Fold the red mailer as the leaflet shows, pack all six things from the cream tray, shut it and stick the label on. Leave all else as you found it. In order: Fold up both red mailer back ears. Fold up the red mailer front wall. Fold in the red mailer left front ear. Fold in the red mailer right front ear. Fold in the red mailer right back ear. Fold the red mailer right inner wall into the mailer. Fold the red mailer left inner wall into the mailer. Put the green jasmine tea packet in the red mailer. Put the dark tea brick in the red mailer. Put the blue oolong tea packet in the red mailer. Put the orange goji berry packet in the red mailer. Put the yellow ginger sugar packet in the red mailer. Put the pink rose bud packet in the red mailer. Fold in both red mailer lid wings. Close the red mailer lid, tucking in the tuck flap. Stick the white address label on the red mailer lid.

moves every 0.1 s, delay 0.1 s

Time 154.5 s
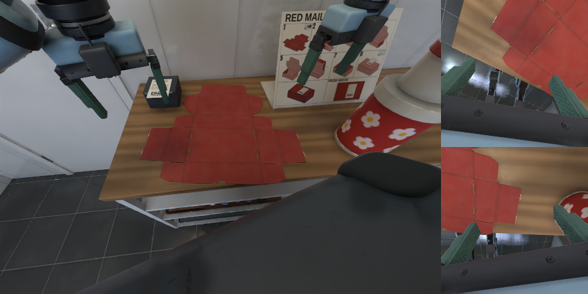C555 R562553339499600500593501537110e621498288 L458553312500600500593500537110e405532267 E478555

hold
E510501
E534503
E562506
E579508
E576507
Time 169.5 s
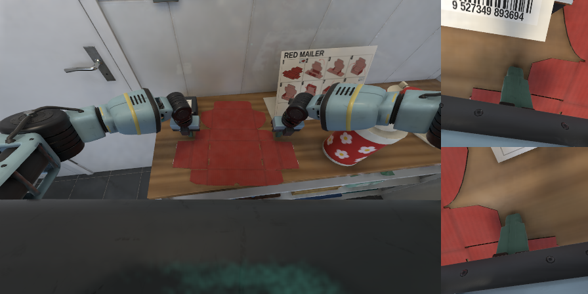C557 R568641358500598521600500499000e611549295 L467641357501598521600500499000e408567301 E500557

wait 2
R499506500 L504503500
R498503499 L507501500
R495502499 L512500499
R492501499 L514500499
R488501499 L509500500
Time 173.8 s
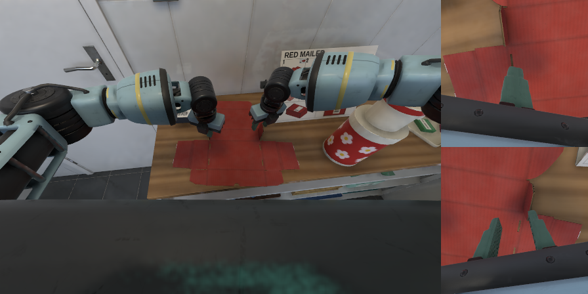C557 R540618351497599516592497540048e600537300 L491619338504599516591503460000e416557305 E500557

R494505493497470497500 L511507458497529504500e504498501
R495508495496470496513 L515508458496530503500e509501502
R495510498496470496500 L516509458496530503500
R496514499496470497513 L515509458496529503500
R496515500497470497500 L515508459496529503500
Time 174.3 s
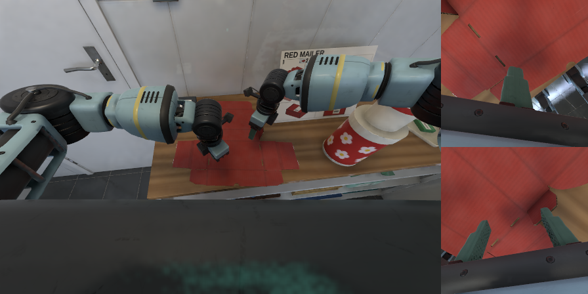C557 R537622348496600507555496583076e598539302 L497622315504600508556504417000e418557306 E500557

R496515500497470497512 L515509459497529503500
R496516500497471497500e487509505 L514511462497529503500
R498517500497475497500e487508505 L512513467497527503500
R498522500498485498500 L508519476498518502500
R499524500 L505526486499507501500e511512499
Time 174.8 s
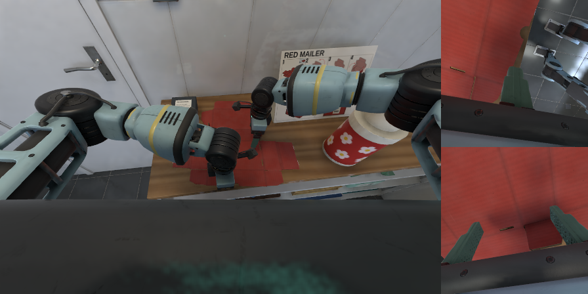C557 R535630347500600500505500600101e591545304 L504628295501600501505501400000e429560307 E500557

R500520500 L502526495
R501515501501500500500 L500523499
R500513500 L500518500
R500512500 L500513500
R500512500 L500507500
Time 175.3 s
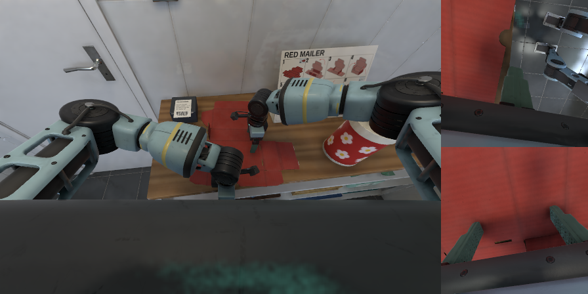C557 R535640347500600500501500600101e589551304 L505640291500600500499500400000e432566306 E500557

R500514500
R500515500
hold
hold
L499502503
L497500505
